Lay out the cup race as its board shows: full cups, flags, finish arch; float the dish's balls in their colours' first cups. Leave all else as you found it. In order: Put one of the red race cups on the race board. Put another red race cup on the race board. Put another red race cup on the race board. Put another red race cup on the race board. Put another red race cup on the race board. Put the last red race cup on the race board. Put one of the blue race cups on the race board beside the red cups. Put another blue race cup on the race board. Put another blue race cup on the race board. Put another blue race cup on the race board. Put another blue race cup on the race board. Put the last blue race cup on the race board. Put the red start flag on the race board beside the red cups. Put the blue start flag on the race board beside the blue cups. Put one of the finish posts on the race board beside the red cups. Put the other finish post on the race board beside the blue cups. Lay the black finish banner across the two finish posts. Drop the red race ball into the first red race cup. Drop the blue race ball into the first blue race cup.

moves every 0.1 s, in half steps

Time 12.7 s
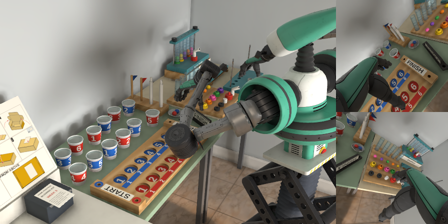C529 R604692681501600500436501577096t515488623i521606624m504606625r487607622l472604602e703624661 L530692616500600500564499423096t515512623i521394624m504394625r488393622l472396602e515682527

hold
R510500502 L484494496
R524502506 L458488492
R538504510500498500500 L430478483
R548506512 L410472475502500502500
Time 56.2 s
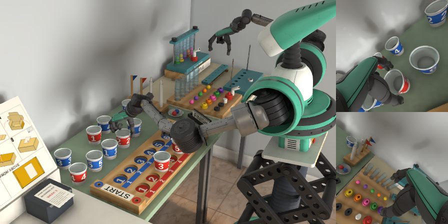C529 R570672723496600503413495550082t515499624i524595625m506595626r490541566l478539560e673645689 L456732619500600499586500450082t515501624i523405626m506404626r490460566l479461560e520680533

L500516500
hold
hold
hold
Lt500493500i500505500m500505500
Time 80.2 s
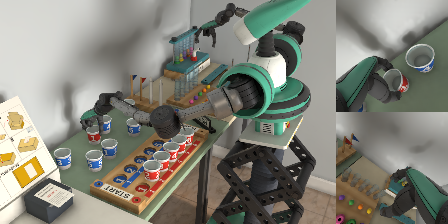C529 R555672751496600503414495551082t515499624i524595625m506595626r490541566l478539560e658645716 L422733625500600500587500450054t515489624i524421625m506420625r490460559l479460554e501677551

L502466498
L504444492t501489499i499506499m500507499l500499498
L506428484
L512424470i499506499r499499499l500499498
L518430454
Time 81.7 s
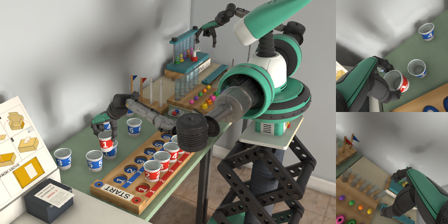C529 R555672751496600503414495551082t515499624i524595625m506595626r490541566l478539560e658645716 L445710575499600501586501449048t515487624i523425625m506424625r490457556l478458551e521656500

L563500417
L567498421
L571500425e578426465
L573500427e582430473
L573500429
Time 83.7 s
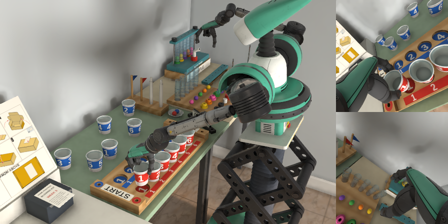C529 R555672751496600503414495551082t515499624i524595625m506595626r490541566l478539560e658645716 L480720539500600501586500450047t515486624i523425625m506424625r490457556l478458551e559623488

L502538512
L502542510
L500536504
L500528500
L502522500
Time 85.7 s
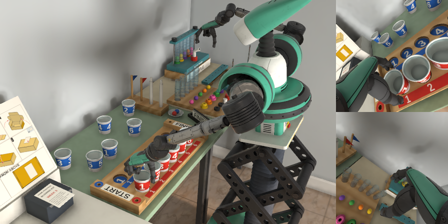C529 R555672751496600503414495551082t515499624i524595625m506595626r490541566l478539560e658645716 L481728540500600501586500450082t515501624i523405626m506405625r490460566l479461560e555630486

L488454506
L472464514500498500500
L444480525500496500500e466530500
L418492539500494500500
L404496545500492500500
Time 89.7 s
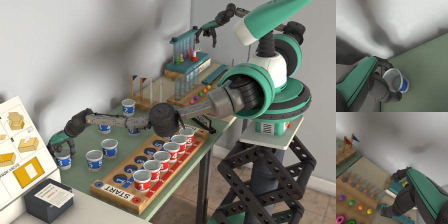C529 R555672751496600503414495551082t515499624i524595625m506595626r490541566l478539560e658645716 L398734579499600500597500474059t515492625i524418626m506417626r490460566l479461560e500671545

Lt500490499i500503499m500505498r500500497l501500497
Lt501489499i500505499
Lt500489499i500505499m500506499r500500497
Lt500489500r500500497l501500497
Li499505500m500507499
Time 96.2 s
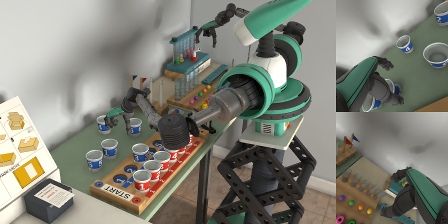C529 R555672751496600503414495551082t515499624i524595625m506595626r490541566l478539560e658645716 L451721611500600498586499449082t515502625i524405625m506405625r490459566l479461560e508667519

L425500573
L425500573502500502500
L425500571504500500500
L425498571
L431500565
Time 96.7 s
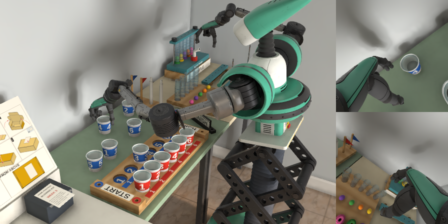C529 R555672751496600503414495551082t515499624i524595625m506595626r490541566l478539560e658645716 L431721631501600499586499449082t515502625i524405625m506405625r490459566l479461560e500671544

L445500553e491490584
L464500534
L482500512
L496502500
hold
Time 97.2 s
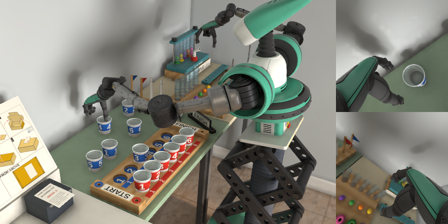C529 R555672751496600503414495551082t515499624i524595625m506595626r490541566l478539560e658645716 L425721637500600500586500449082t515502625i524405625m506405625r490459566l479461560e499670557

hold
B500496500
B501485501
B502472502
B503465502
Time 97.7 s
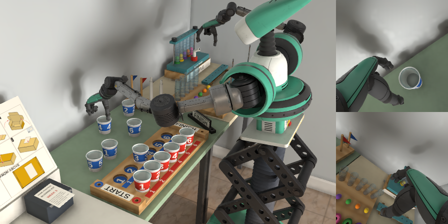C529 R557672757496600503414495550082t515499624i524595625m506595626r490541566l478539560e660645722 L428721642500600500586500449082t515502625i524405625m506405625r490459566l479461560e501670562

B503468501
B502480501
hold
hold
hold
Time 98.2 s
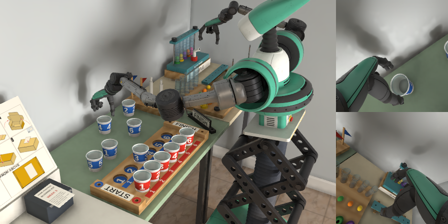C529 R560672763496600503414495550082t515499624i524595625m506595626r490541566l478539560e663645730 L431721648500600500586500450082t515502625i524405625m506405625r490459566l479461560e505670570

hold
hold
hold
hold
hold
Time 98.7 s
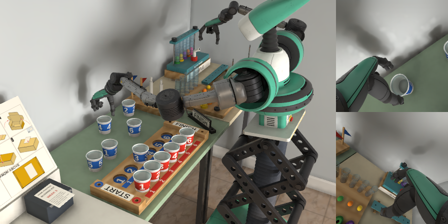C529 R561672764496600503414495550082t515499624i524595625m506595626r490541566l478539560e663645730 L431721649500600500586500449082t515502625i524405625m506405625r490459566l479461560e505670570

hold
hold
L500520498
L500540494
L500552494
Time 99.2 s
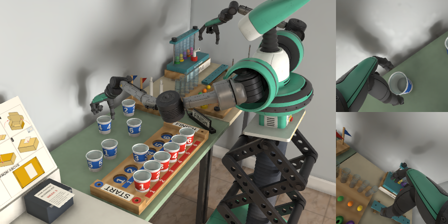C529 R561672764496600503414495550082t515499624i524595625m506595626r490541566l478539560e663645730 L431726648500600500586500449082t515502625i524405625m506405625r490459566l479461560e506672570

L500548498
L500536500
L502522500
L500510500
hold
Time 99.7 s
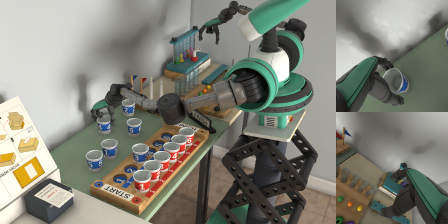C529 R561672764496600503414495550082t515499624i524595625m506595626r490541566l478539560e663645730 L431734648500600500586500449082t515502625i524405625m506405625r490459566l479461560e507675571

hold
hold
Lt500496500i500505500m500506500
L500498502t500490500i500511500m500511500
Lt500490500i500512500m500512500
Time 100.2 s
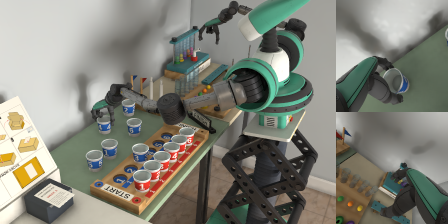C529 R561672764496600503414495550082t515499624i524595625m506595626r490541566l478539560e663645730 L431734648500600500586500449068t515496625i524413625m506413625r490459566l479461560e507675571

Lt500490500i500512500m500512500
Lt500490500i500505500m500505500
Lt500502500i500501500m500501500
Lt500496500i500502500m500503500l500500499
Lt500491500i500505500m500505499r500500497l500500497
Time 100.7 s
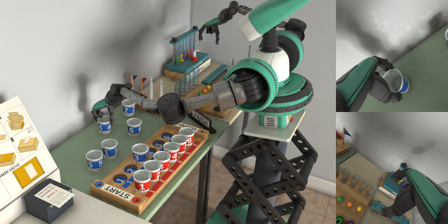C529 R560672764496600503414495550082t515499624i524595625m506595626r490541566l478539560e663645730 L431734648500600500586500449059t515493625i524419626m506418626r490459566l479461559e507675571

Lm500506499
Lt500490499i499505499r500500497
Lr500500497l501499498
Lt501490499i499505499m500506499l501499498
Lt501489500i500506500m500507499r500500497l500499498
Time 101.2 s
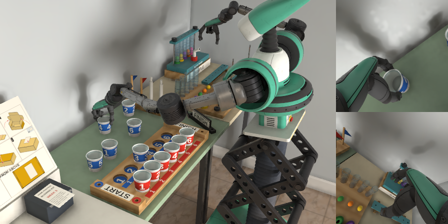C529 R560672764496600503414495550082t515499624i524595625m506595626r490541566l478539560e663645730 L431734648500600500586500449055t515490624i523421625m506420625r490459561l479460555e507675571

hold
L502488498i500506500r500500497l500500498
L504476496
L510470484t500489499i499506499m500506499r500499498l500499498
L518470470
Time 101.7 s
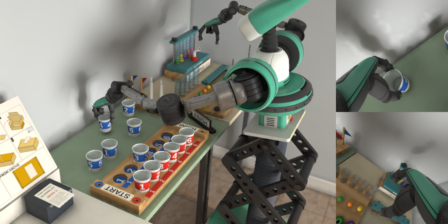C529 R560672764496600503414495550082t515499624i524595625m506595626r490541566l478539560e663645730 L432729646500600500586500449052t515489625i524422625m506421625r491459557l478459552e506674568

L530476448
L541480432t500489499i500506500m500507499r499499499l500500499
L551482422e515486400
L557480423e521478400
L561480425t500489499i500507499m500507499r500499499
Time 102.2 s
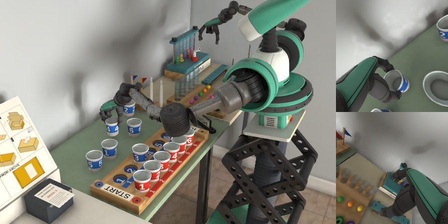C529 R560672764496600503414495550082t515499624i524595625m506595626r490541566l478539560e663645730 L444724628499600500586501450050t515488625i524424626m507423626r490458556l478458551e510671545

L565478427
L567476431
L571474437
L577472445
L582472451500500498500t501488499i499506499m499507498
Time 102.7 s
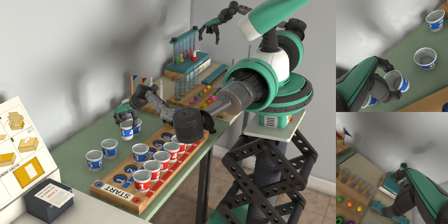C529 R560672764496600503414495550082t515499624i524595625m506595626r490541566l478539560e663645730 L463718611499600500586501450048t515488624i524425625m507424626r490457556l478458551e520664523

L586470457
L584468463
L580474469500500498500
L570478473
L552490481
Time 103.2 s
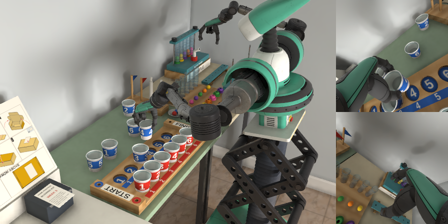C529 R561672764496600503414495550082t515499624i524595625m506595626r490541566l478539560e663645730 L483711602499600500587501450047t515487624i524426625m506425625r490457556l478458551e532652510

L534502486
L518520492
L508532498
L502538500
L500534500
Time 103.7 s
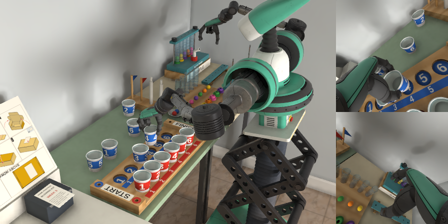C529 R560672764496600503414495550082t515499624i524595625m506595626r490541566l478539560e663645730 L487718601500600500587500450047t515487624i524426625m506425625r490457556l478458551e534651508

L500520500
hold
Lt500490499
Lm500505499
hold
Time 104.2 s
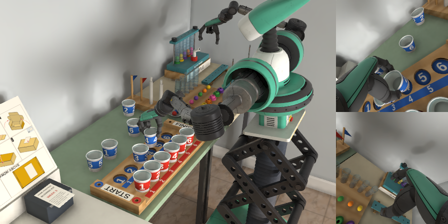C529 R560672764496600503414495550082t515499624i524595625m506595626r490541566l478539560e663645730 L487720601500600500587500450047t515487624i524426625m506425625r490457556l478458551e533652509

hold
L496518498498500502500
L492536496496500502500
L494542496t500491499i500504499
L498534498r500500501
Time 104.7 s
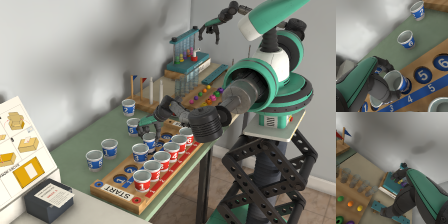C529 R560672764496600503414495550082t515499624i524595625m506595626r490541566l478539560e663645730 L486727601499600498587500450047t515487624i524426625m506425625r490457556l478458551e532654510

L502528500
L502522500
L502512500t501490499i499505500
L500504500r500499499
Lt501489499
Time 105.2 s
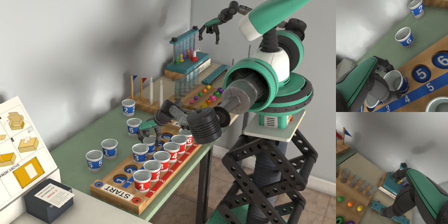C529 R561672764496600503414495550082t515499624i524595625m506595626r490541566l478539560e663645730 L486731601499600499587500450047t515487624i523426626m506425625r490457556l478458551e531656510

Lt500490499
Lt500491499i500504499
Lt500496500i500498500m500499500r500501502l500500501
Lt500507501i500487501m500488501r500503504l500501503
Lt500514500i500480500m500481500r500501506l501503506
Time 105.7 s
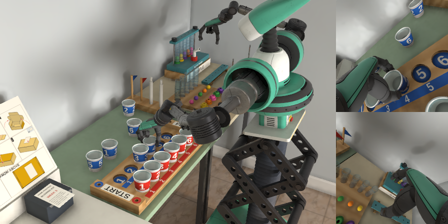C529 R561672764496600503414495550082t515499624i524595625m506595626r490541566l478539560e663645730 L486731601499600498587500450058t515490625i524418626m506418626r490459559l478459553e531656510

Lt500514499i500483499m500483499r500501504l501502507
Lt500509499i500491499
Lt500503500m500497500r500500502l500500502
Lr500500502l500500501
L500496500
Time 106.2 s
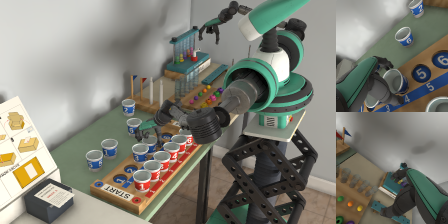C529 R561672764496600503414495550082t515499624i524595625m506595626r490541566l478539560e663645730 L486731601499600498587500450082t515502624i524405625m506405625r490459564l478461559e531656510

L500476500r500500502
L500458502
L496456514
L490466532r500501501
L477478564500502500500
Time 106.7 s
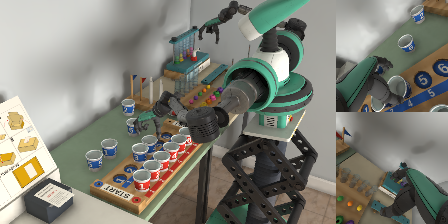C529 R561672764496600503414495550082t515499624i524595625m506595626r490541566l478539560e663645730 L484722605499600498586500450082t515502625i524405625m506405626r490459566l478461559e530656511

L469488590e439554565
L465496606500504500500e433556585
L463498610500506500500e439550593
L465500610
L465498608502504502500
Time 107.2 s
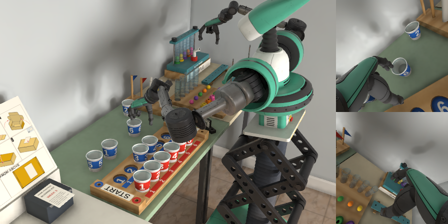C529 R560672764496600503414495550082t515499624i524595625m506595626r490541566l478539560e663645730 L475721633500600498584499446082t515502625i524405625m506405626r490460566l478461559e514670533

L463500608502506502500
L463500608502506500500
L463500610502506500500
L463500610e483504608
L463500608502504502500
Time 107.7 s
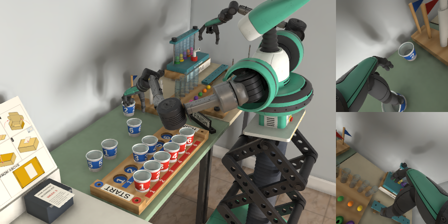C529 R560672764496600503414495550082t515499624i524595625m506595626r490541566l478539560e663645730 L466721662500600499582499442082t515502625i524405625m506405626r490460566l478461559e507675562

L463500608502506502500
L463500606
L463500604502504502500
L467500590
L475500568
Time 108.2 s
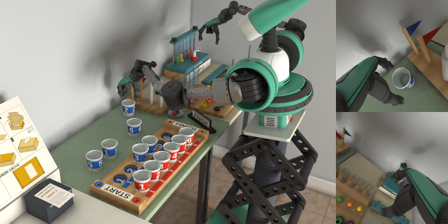C529 R560672764496600503414495550082t515499624i524595625m506595626r490541566l478539560e663645730 L457721688501600499579499439082t515502625i524405625m506405626r490460566l478461559e510672593

L486500536
hold
L496502498
hold
hold
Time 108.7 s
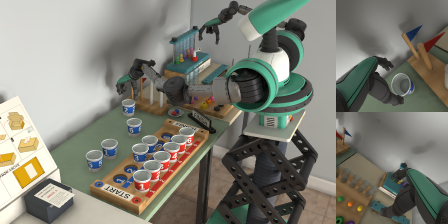C529 R560672764496600503414495550082t515499624i524595625m506595626r490541566l478539560e663645730 L456721691500600500579500439082t515502625i524405625m506405626r490460566l478461559e512670600

L500522500
L502542498500502500500
L502552498
L500548498
L500538500
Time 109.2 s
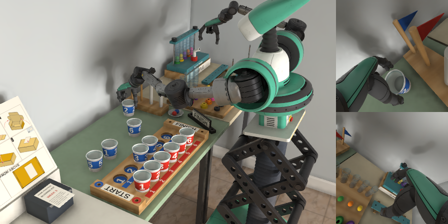C529 R560672764496600503414495550082t515499624i524595625m506595626r490541566l478539560e663645730 L456732691500600500579500439082t515502625i524405625m506405626r490460566l478461559e514674601

L500522500
L500510500
hold
hold
hold
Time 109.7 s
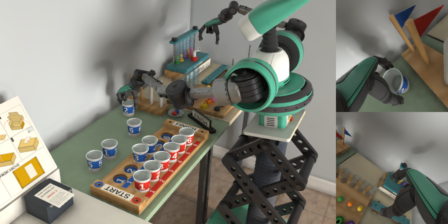C529 R560672764496600503414495550082t515499624i524595625m506595626r490541566l478539560e663645730 L456734691500600500579500438082t515502625i524405625m506405626r490460566l478461559e515675602

L502500498t500495500i500506500m500505500
Lt500490500i500511500m500511500
Lt500489500i500512500m500512500
Lt500490500i500512500m500512500
Lt500490500i500505500m500505500
